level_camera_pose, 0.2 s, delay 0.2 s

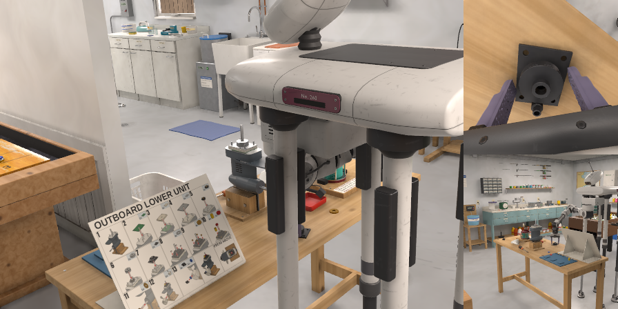R 160 839 1593, -1 100 0, 0 0 -100, 70. Base. Camera 858, -2 33 94, 100 7 0
R540710648499600500500500400070 B500500500

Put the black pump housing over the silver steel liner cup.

R540710648499600500500500400064
